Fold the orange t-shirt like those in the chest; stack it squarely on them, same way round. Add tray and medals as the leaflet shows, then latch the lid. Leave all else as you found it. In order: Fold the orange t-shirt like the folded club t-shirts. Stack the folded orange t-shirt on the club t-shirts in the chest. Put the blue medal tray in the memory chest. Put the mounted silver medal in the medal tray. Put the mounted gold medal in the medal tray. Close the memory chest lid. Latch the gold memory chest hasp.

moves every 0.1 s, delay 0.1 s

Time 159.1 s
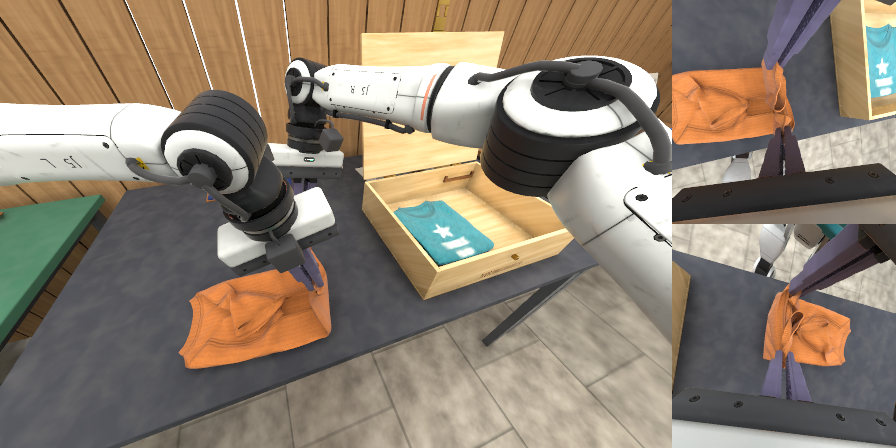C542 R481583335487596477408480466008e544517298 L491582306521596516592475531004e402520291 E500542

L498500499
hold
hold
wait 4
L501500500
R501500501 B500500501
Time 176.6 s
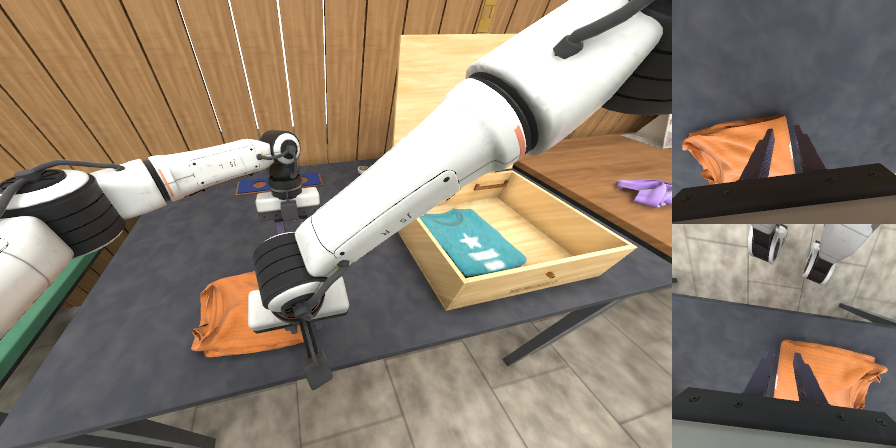C542 R486610300495597524402500479035e548497290 L477610340505597477598500521036e423541301 E500542

R500509500 L499509500
R499510500 L499510500
R499511500 L499511501
R500511500 L500511501
R500510500 L500510501
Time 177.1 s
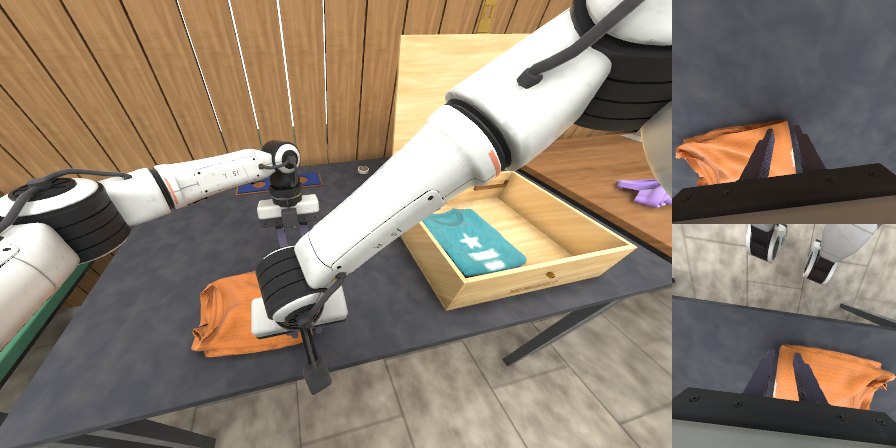C542 R486616300495597524402500479035e545500292 L477616340505597476598500521036e423543301 E500542

R500508499 L499508501
R500506499 L499506500
R500503500
hold
hold
R500500500500500500495 L500501500500500500494
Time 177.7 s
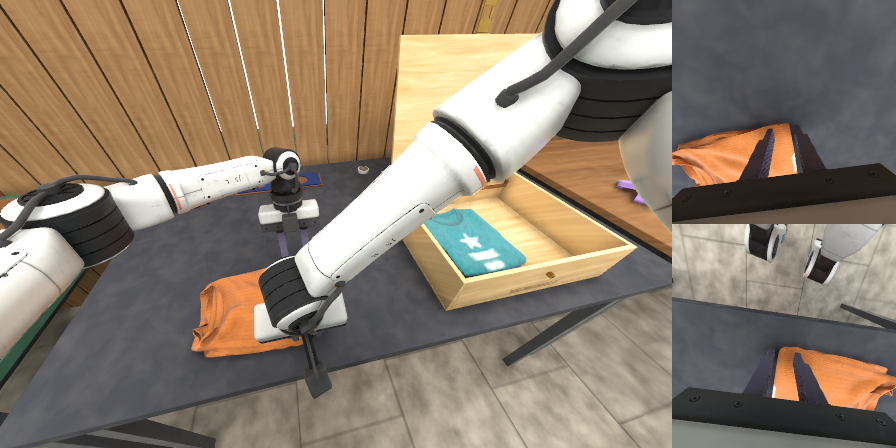C542 R486619300495597524402500479035e544502292 L476619341505597477598500521036e423545301 E500542

hold
hold
hold
R500500500500500500494 L500500500500500499494
R499500500 L499500500
R498500500500500500492e501505503 L498500500500500500492
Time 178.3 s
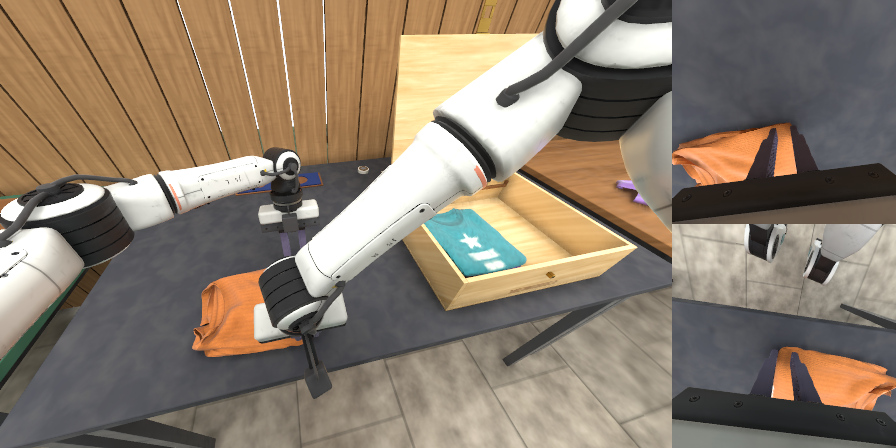C542 R486619300495597524402500479024e544502292 L476619341505597477598500521024e423545301 E500542

R497501499e501506504 L497501500
R496501499500500500492 L497501500500500500492
R496500499 L496501499
R496500499 L496500499500500500495
R495501499 L495500499
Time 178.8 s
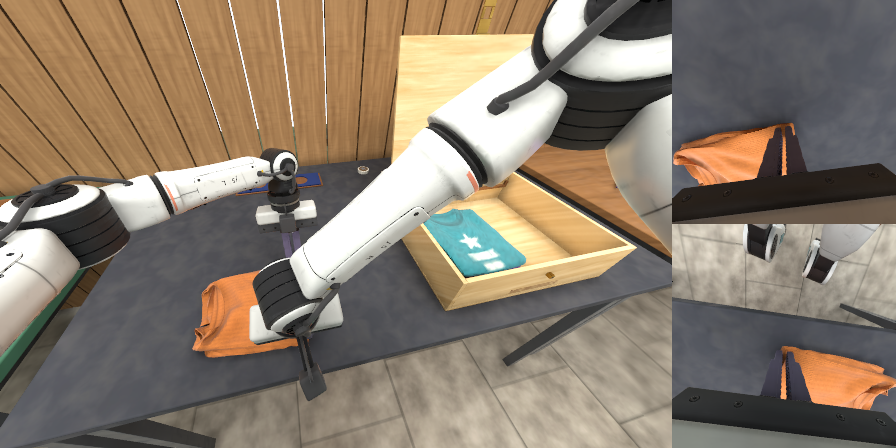C542 R485619300495597524402500479008e543504293 L475619340505597477598500521007e422545301 E500542

R495501499 L495500499
R496500499 L496501499
L497501500
R499501500
L499500500
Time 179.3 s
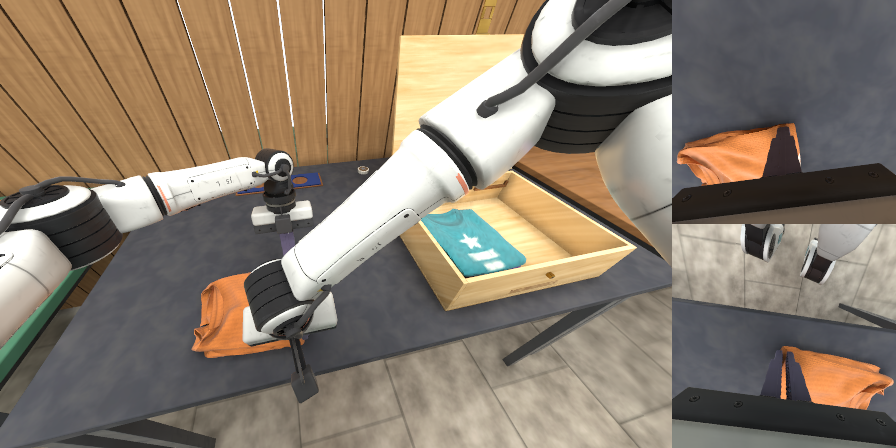C542 R482619299495597524402500479008e542504293 L473619340505597477598500521000e420545300 E500542

hold
hold
L500497500
L500493500
L501489500
L502487500500500500524
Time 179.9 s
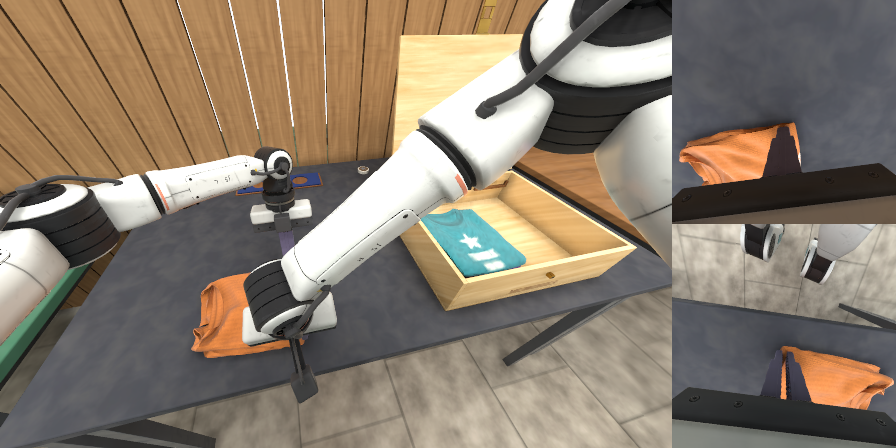C542 R482619299495597524402500479008e542504293 L472618340505597477598500521000e419544300 E500542

L505489501500500504500
L508492502500500507538
L508496502499500506500
L505498501500500504500
hold
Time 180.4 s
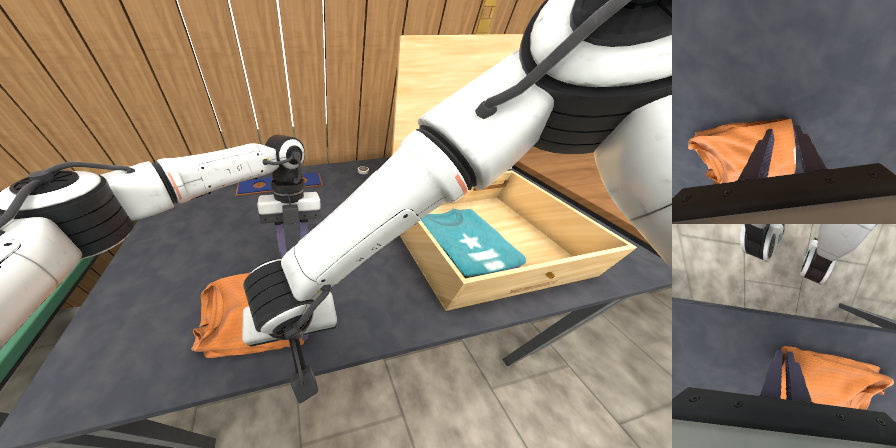C542 R482619299495597524402500479008e541504293 L475613341498597476598507521038e426541302 E500542

L501500500
hold
hold
L500503500
L500505500
L501508500
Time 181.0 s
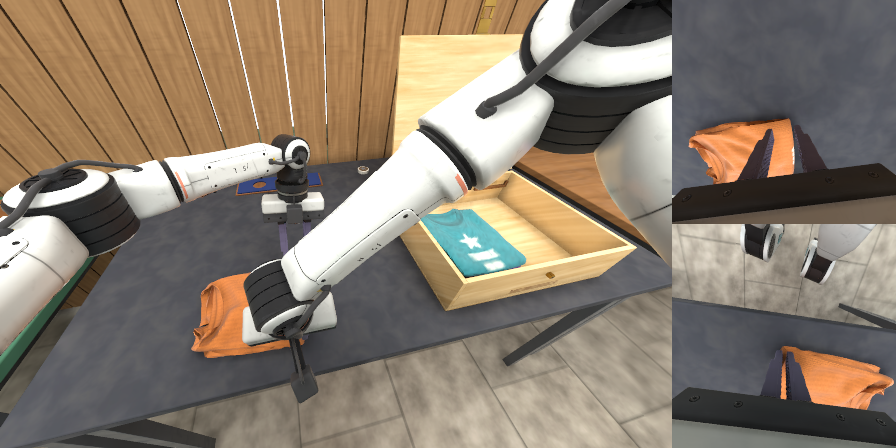C542 R482619299495597524402500479008e542504293 L476613341496597477597509521038e427541302 E500542

L501511500
L501512499
L501511499
L501508500
L501506500
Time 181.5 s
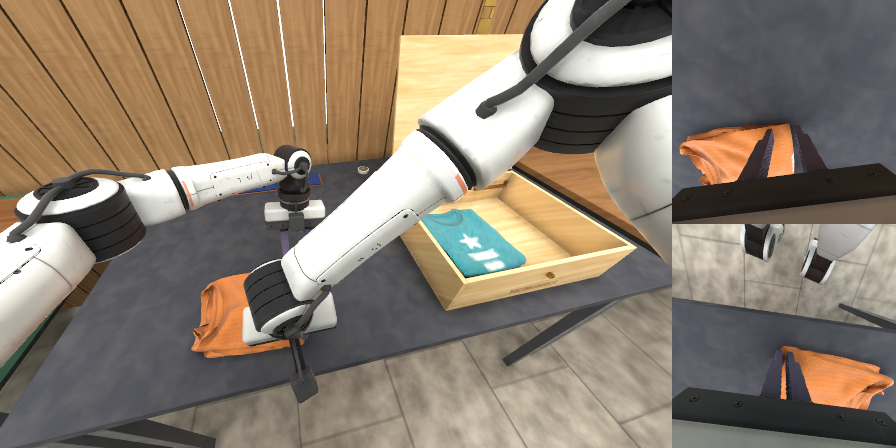C542 R482619299495597524402500479008e542504293 L477618340496597477597509521038e428544302 E500542

L501504500
hold
hold
L500500500500500500494
hold
hold
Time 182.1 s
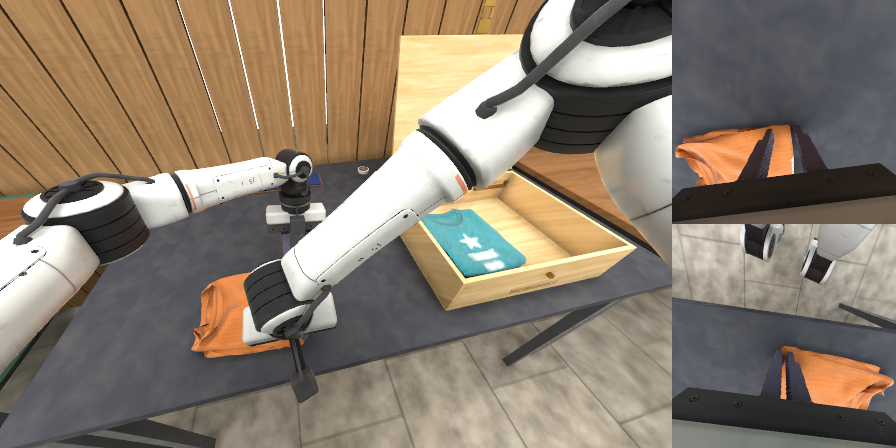C542 R482619299495597524402500479008e542504293 L477620340496597477597509521038e428544302 E500542

hold
hold
hold
hold
hold
L500501500
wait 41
L500501500500500500491
L499501500
L498500499500500500490
L497500499
L497501500500500499490
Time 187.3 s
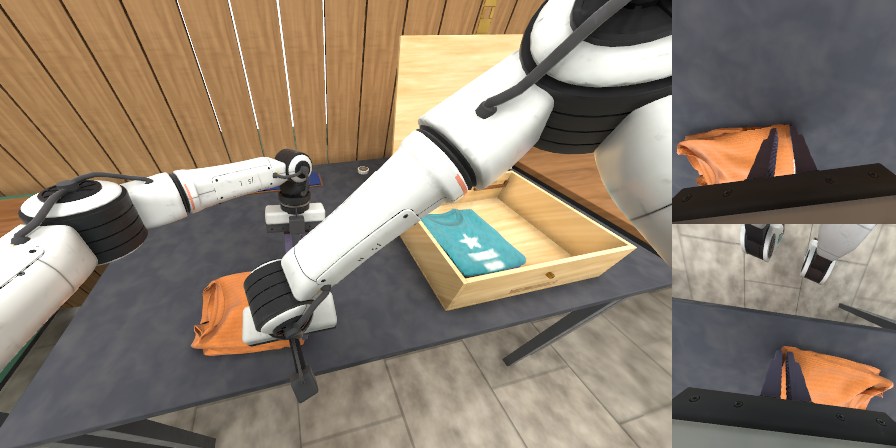C542 R482619299495597524402500479008e542504293 L476620340496597477597509521023e428544302 E500542

L496501500
L496501499499500500493
L496501499499500500493
L496502499500500500500
L495502499
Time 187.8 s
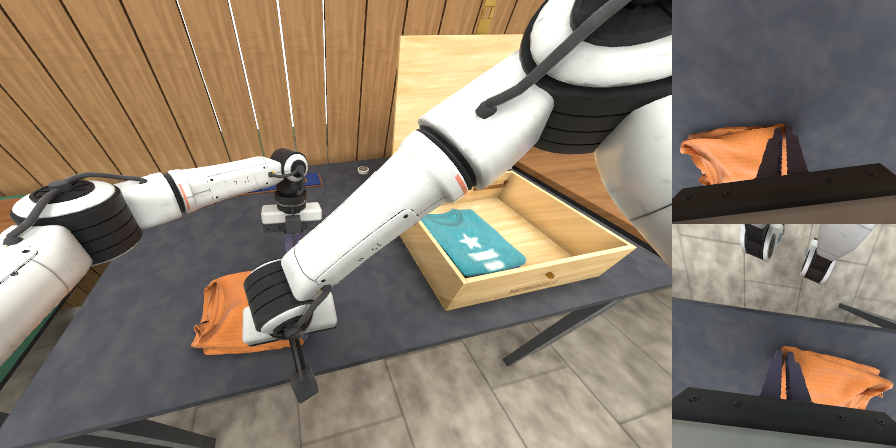C542 R482619299495597524402500479008e542504293 L474619340497597476597509521008e426544302 E500542

L495501499
L496501500
L497502500
hold
hold
hold
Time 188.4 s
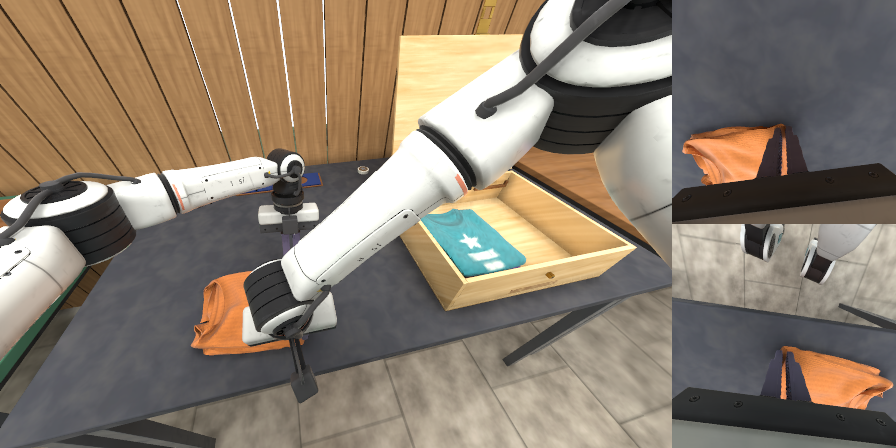C542 R482619299495597524402500479008e542504293 L473619340497597476597508521008e424544301 E500542

R498494500 L497495500500500499500
R496486499 L496486499500500497500
R494477498 L495477499500500495500
R492472497 L494470499500500495500
R491469498 L493467499500500496500
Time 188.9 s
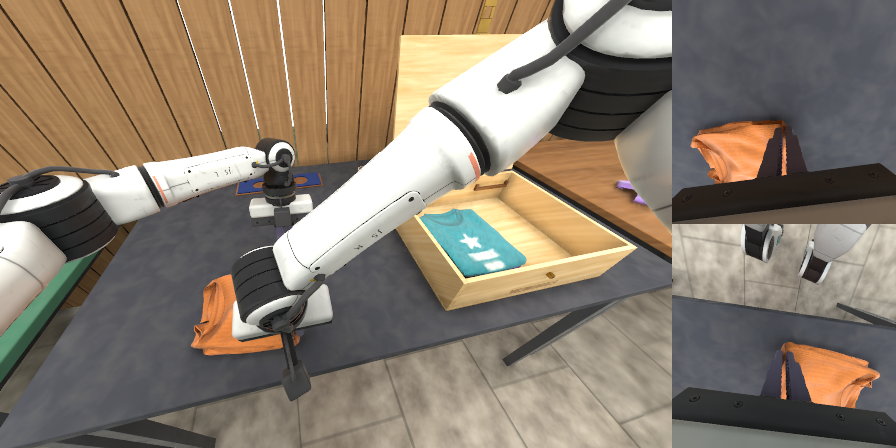C542 R480612299495597524402500479007e543502292 L471612339502597477598503521007e420542300 E500542

R490469498 L492468498500500497500
R488469498 L490469498
R487470498 L488469498
R487470498 L488469498e492483496
R487470498 L487470498e493482496
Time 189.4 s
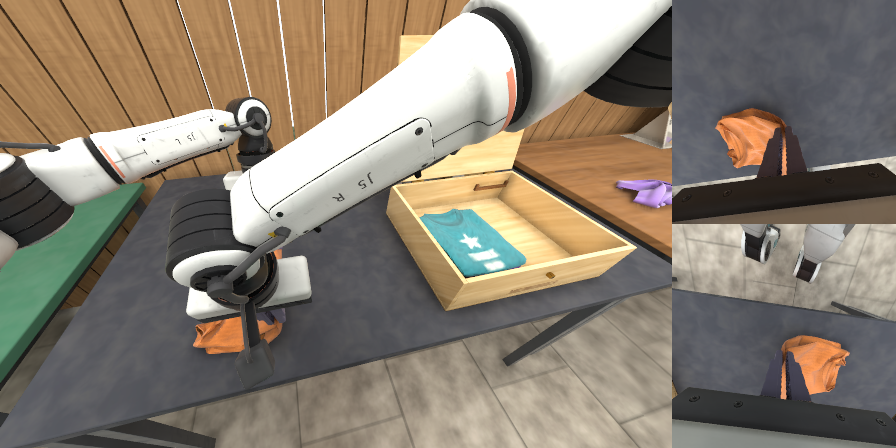C542 R474594297495597524402500479007e544496289 L466594338505597477598500521007e413534298 E500542

R488469498 L488469498
R491469498 L489469499
R494468500501499500500 L491468499500499500500e498478496
R496468501 L492468499501498501500e498474494
R498467501501498500500 L494467500e501473494
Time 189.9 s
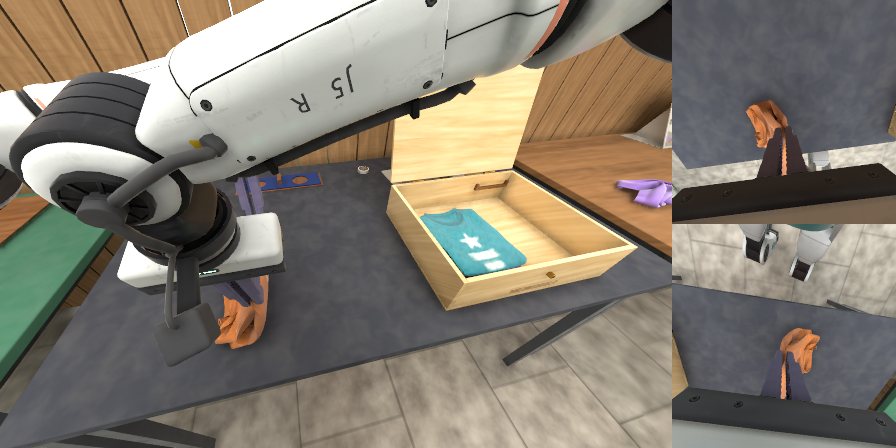C542 R469577297495597525402500478007e544490285 L460577337505597477598500522007e410524295 E500542

R498467501502497501500 L494467501501498500500e501475493
R499468501 L494467501501498500500e502474492
R499468501502498500495 L495467500502497501500e503476492
R498468502502496500500 L497468500502496501500e504476491
R500469503502495500500 L497470501502495501500e504478491
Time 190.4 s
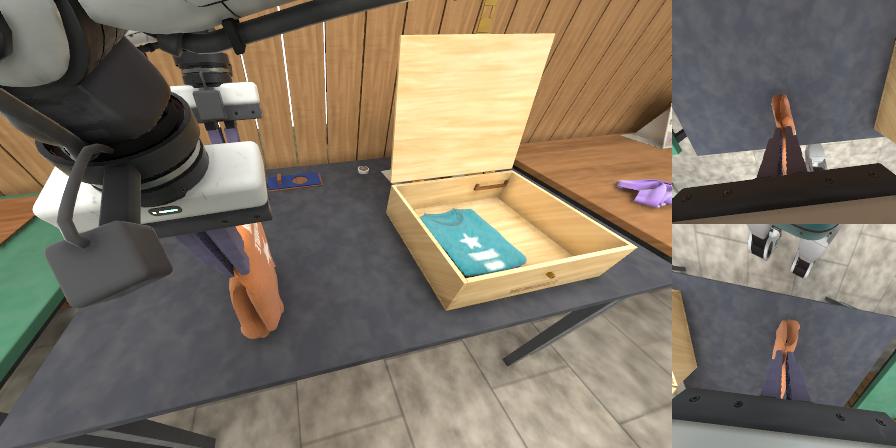C542 R468558297493596527404500474007e547485281 L457558337506598481596500526007e410510292 E500542

R504473505503492500500 L499473501503492500500e501483492
R508478506503488499500 L500477500503488499500
R513480508504486499500 L501480500503486499500
R517481509504485499500 L502481500503486499500
R521483510503486499500 L502483499503486499500
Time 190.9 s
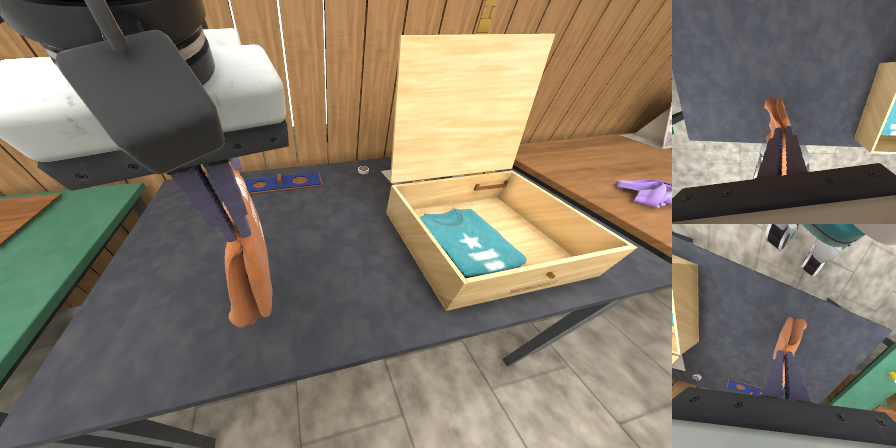C542 R473545301487594531411503455005e555482280 L457545338510599488589497545007e410501287 E500542

R524484511503486499500 L502484499504485499500
R525485513504486498500 L503485499504485499500
R525485513504486498500 L503485499503486499500
R524486512503486499500 L503486499503486499500
R523487511503486499500 L504486499503486499500
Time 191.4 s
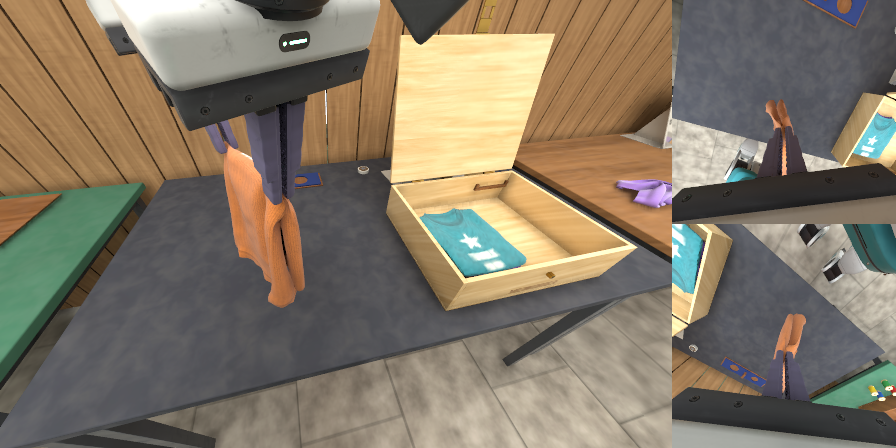C542 R486536307481592533426508433005e571484281 L458536337513599497574492567007e407497283 E500542

R521487511503486498500 L505487498503486498500
R520488511502486497500e518505498 L506487497502486497500
R519488511502486496500 L507488496502486497500e497491490
R520488511502486497500 L509488495502486497500
R520488510502485497500 L510488493502486497500
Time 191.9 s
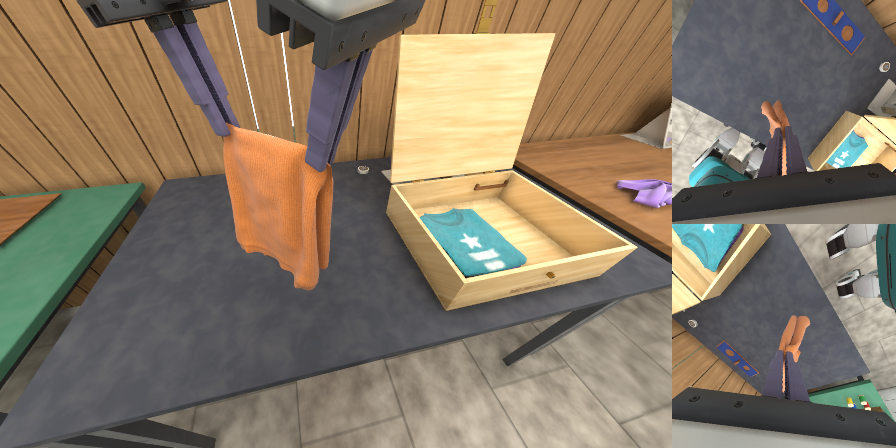C542 R497529313476592531447515416005e584488281 L462529336517598507552485584006e406493279 E500542

R521489511503485497500 L512489493502486497500
R520490512503486497500 L513490493502486497500
R521490512502486497500 L514490492502486497500
R521490511502486497500 L515490491502486497500
R520491511502486497500 L517491489502486497500
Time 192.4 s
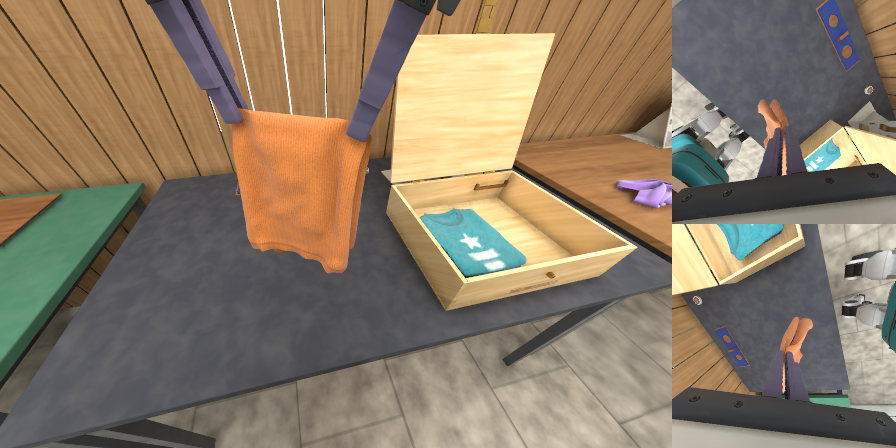C542 R509523319472592528473520406005e592493281 L469523331519597515527480594006e405488274 E500542

R521492512503486497500 L518492489502486497500
R520493512503486497500 L517493490502487497500
R516495510502489497500 L514494491502489498500e505489491
R512497507501492498500 L510496493501492499500
R506498503 L505498496500496499500
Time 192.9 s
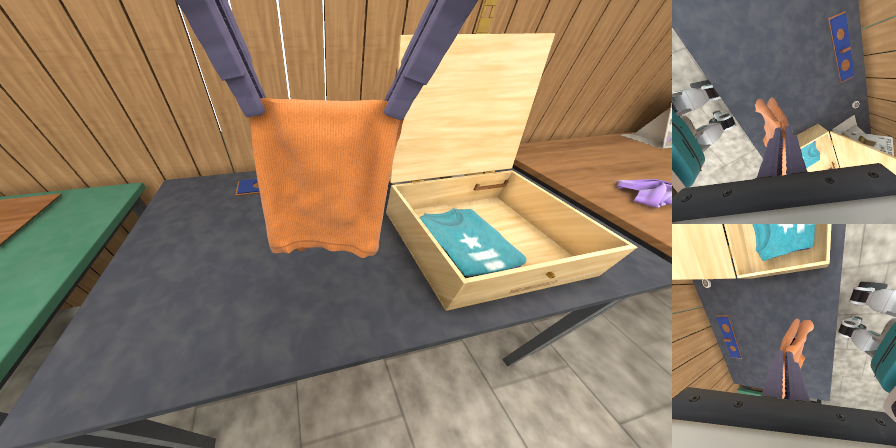C542 R519520325471592524497525403005e596497281 L477520326519595524503475597006e407483269 E500542

hold
L500500501
hold
hold
R500500500500499500500
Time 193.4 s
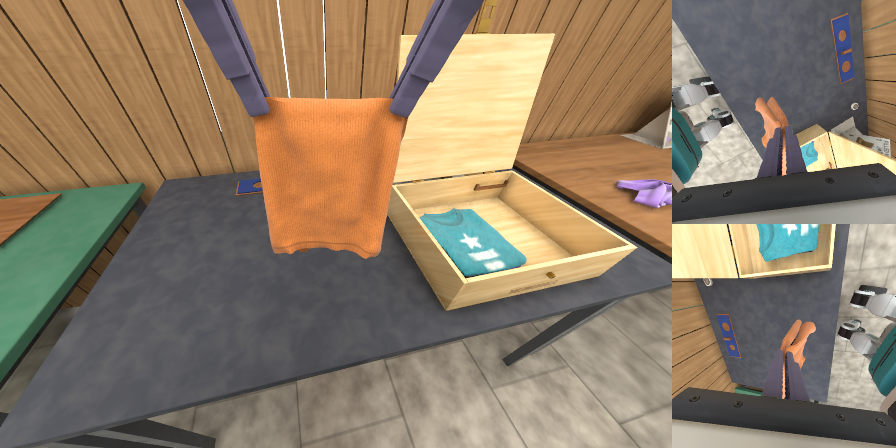C542 R520519326471592524499525403005e597497281 L478519326519595524501475597006e408482269 E500542

hold
hold
hold
hold
hold
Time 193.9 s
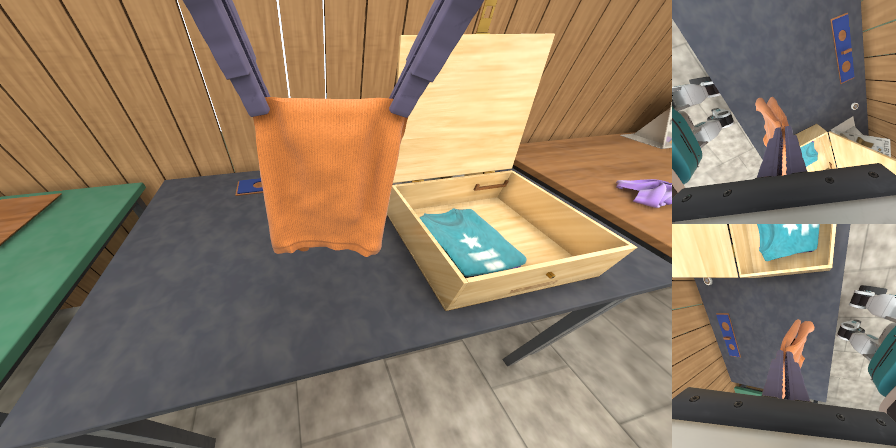C542 R520519326470592524499525403005e597497281 L478519326519595524501475597006e408482269 E500542

hold
hold
hold
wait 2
B500500499
B500500493
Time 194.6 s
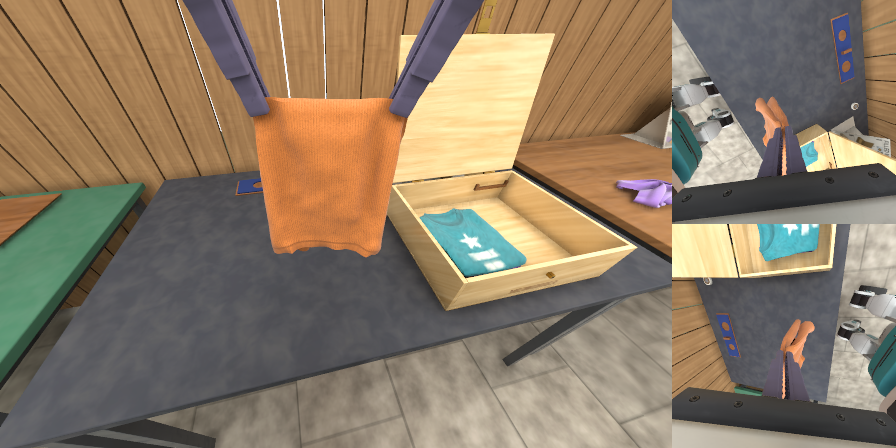C542 R520519326470592524499525403005e597497281 L478519326519595524501475597006e408482269 E500542

B500500485
B500500478
B500500471
B500500463
R501500500 L501500500 B500500456
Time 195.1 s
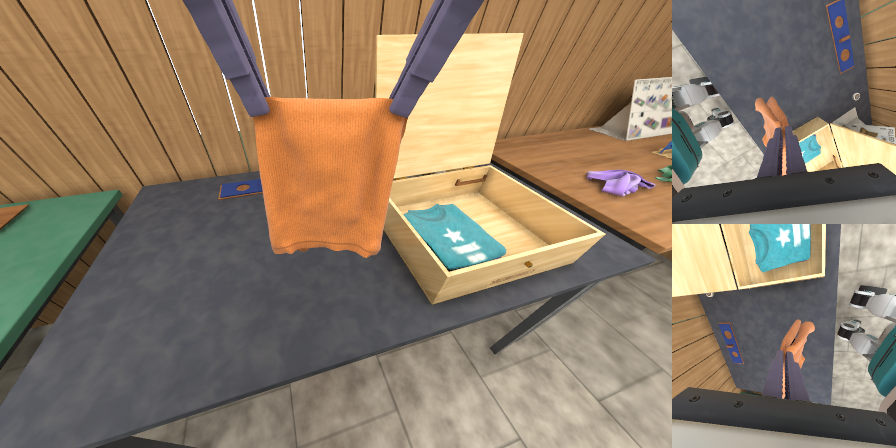C542 R520519326470592524499525403005e596497283 L478519326519595524501475597006e407482268 E500542

B500500450
B500500445
L500499500501500500500 B500500439
R501499499 B500500434
R501499499500501500500 L501500500 B500500430
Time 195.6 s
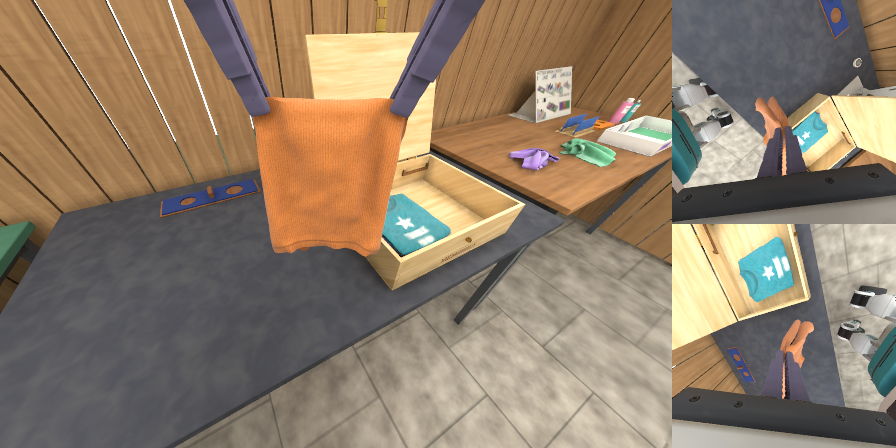C542 R520519326470592524500525403005e595497284 L478519326519595525501475597006e407482266 E500542

B500500426
B500500423
B500500421
B500500419
B500500418
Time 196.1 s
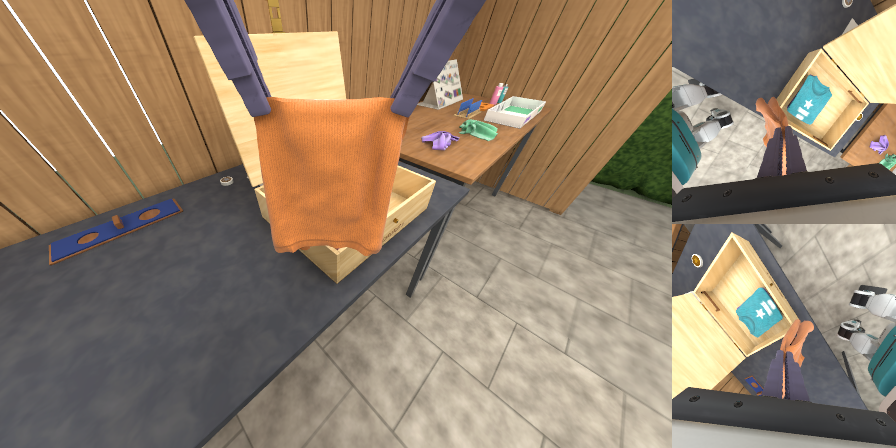C542 R520519325470592524499525403005e595497284 L479519326519595525501475597006e406482266 E500542

B500500418
B500500418
R500500500 B500500419
B500500422
B500500425
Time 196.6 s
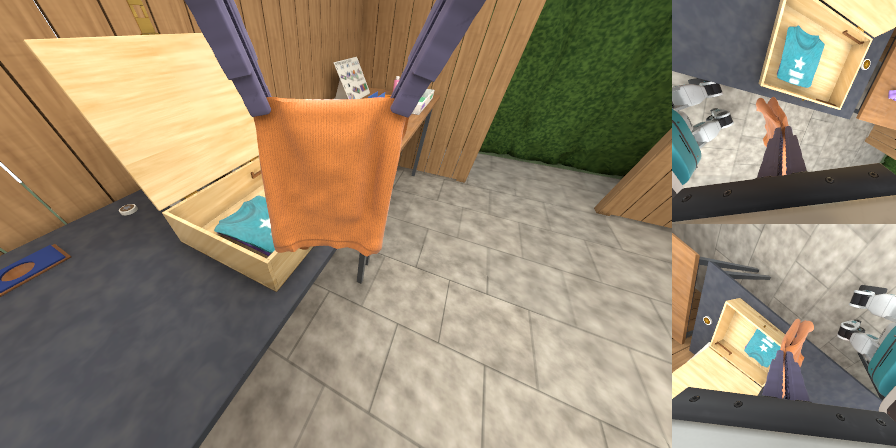C542 R520519325470592524499525403005e595497284 L478519326519595525501475597006e406482266 E500542

B500500428
B500500431
B500500436
B500500441
B500500447
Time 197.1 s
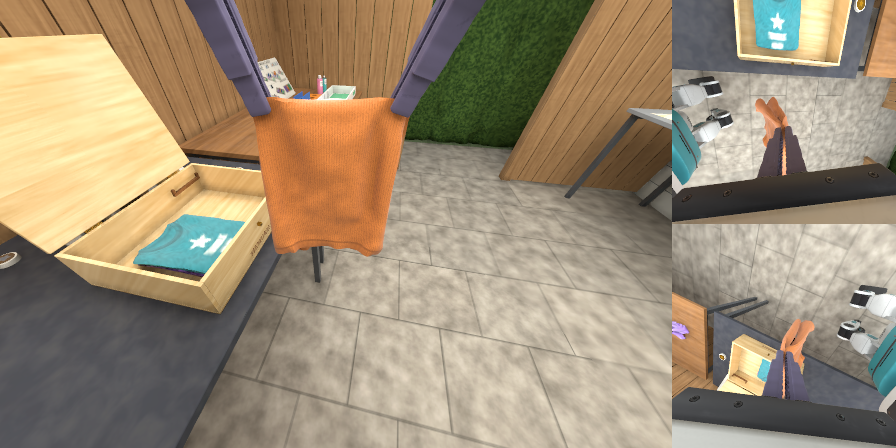C542 R520519325470592524499525403005e595497283 L478519326519595525501475597006e407482267 E500542

B500500453
B500500460
R499500500 L499499499 B500500466
B500500473
L499500500 B500500481
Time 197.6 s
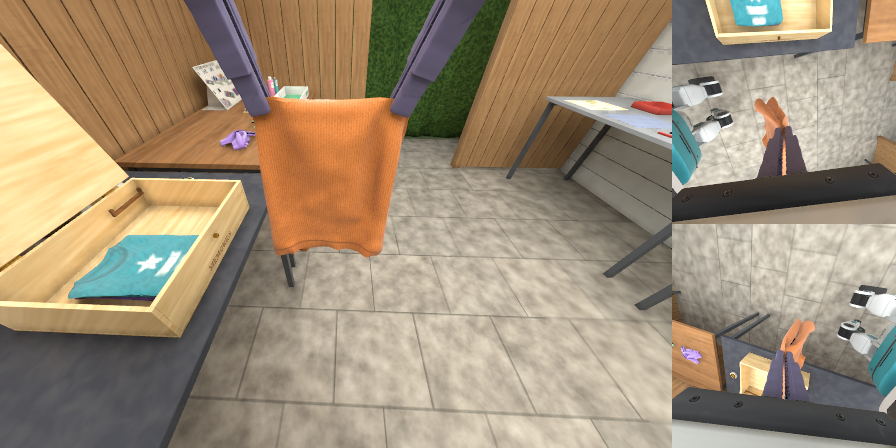C542 R520519325470592524499525403005e596497282 L478519326519595525501475597006e407482268 E500542

B500500489
R499500500 L499500500
B505500500
B513500500
B522500500
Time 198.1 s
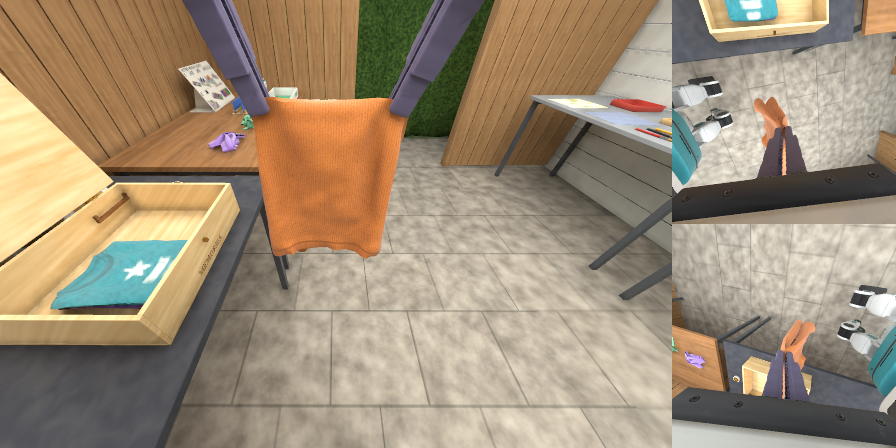C542 R520519326471592525499525403005e597497281 L478519326519595525501474597006e408482269 E500542

B531500500
B539500500
B545500500
B551500501
R500500501 B557500501
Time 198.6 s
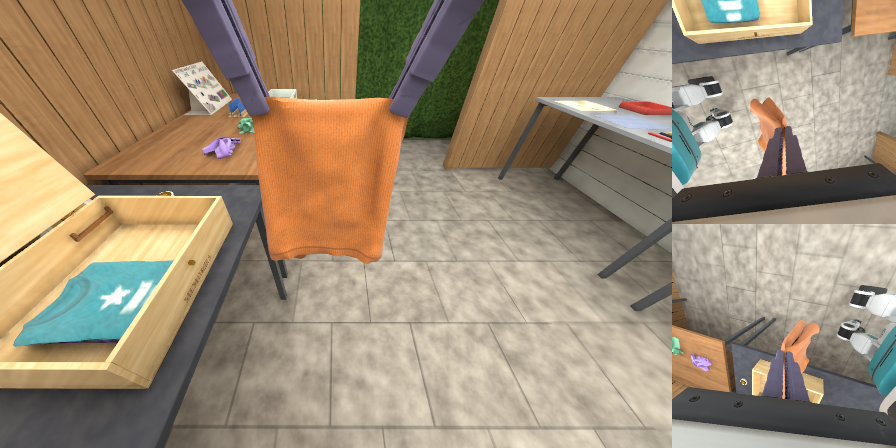C542 R520519325471592524499525403005e597497279 L478519326519595525501474597006e408482266 E500542

B562500500
B565500500
B567500501
B568500501
B569500501
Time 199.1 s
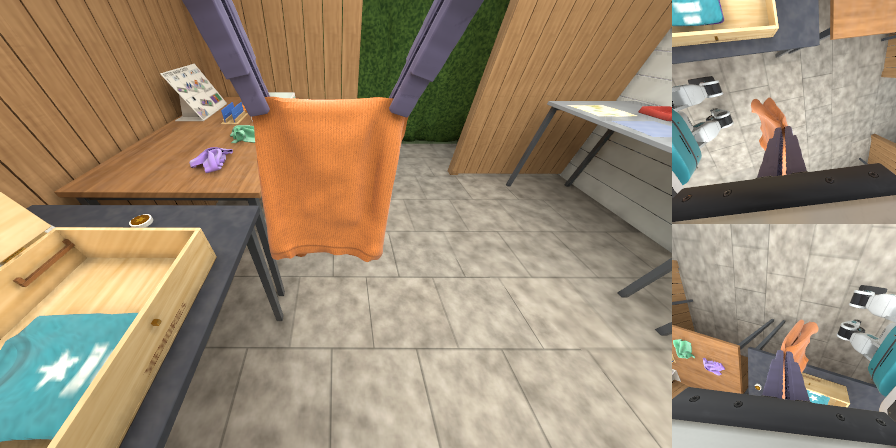C542 R520519326471592524499525403005e597497278 L478519326519595525501474597006e408482265 E500542

B568500501
B566500500
B563500500
B559500501
B554500501
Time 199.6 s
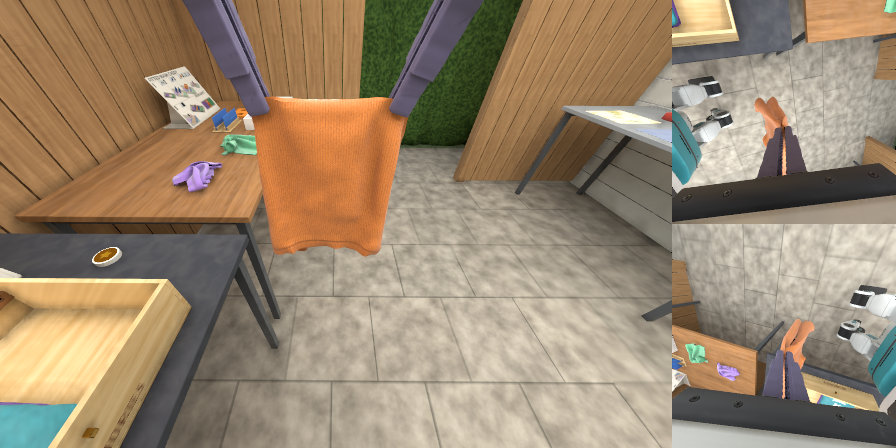C542 R520519326471593524499525403005e597497278 L478519326519595525501475597006e408482265 E500542

B548500500
B541500500
B533500500
B525500500
B517500500
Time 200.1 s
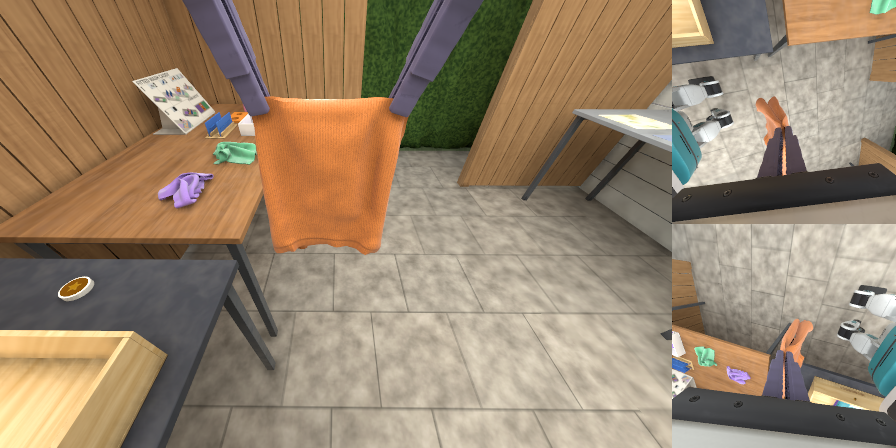C542 R520519326471593524499525403005e597497280 L478519326519595525501475597006e408482267 E500542

B509500500
B502500502
B500500507
B500500514
B500500521
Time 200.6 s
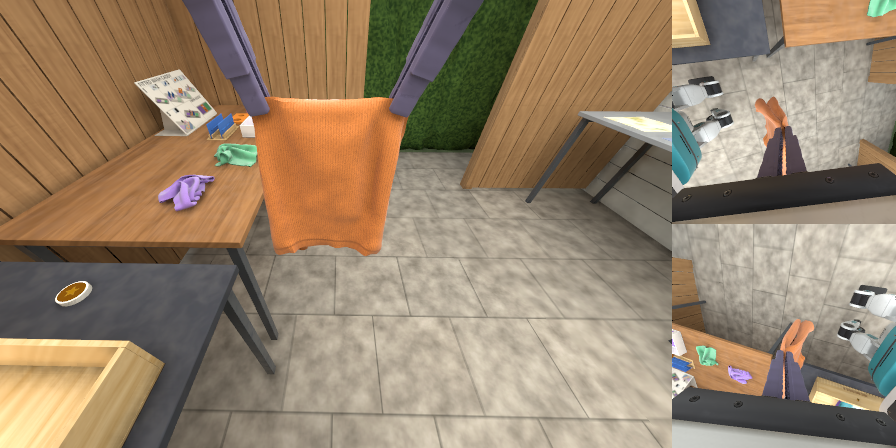C542 R520519326471592524499525403005e597497281 L478519326519595525501474597006e408482270 E500542

R499500501500500500500 B500500528
L499500499 B500500535
B501500541
L499500500 B501500546
B500500552
